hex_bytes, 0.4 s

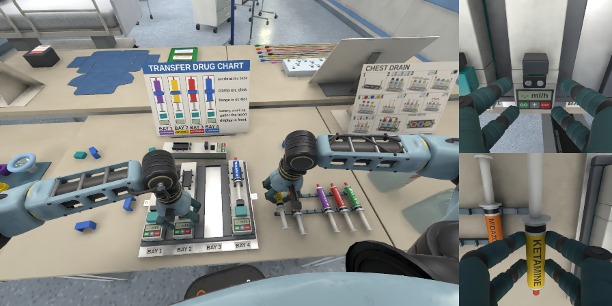R 154 524 239, 0 100 0, -100 0 -7, 15, tips 18 -15 130, 19 16 130, -19 16 130, -19 -15 130. L -139 531 164, 2 99 -13, 100 -1 7, 50, tips 19 34 131, 19 -33 131, -19 -27 131, -19 27 131. Base. Camera 611, 0 79 61, 100 0 0

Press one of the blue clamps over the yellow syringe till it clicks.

6ADBFC7407FF807800FFF8007CD83380084784A8008468487F37C184D7D65266A17FE7907BE84D8007B680B8008618088007F480380081380A800800800
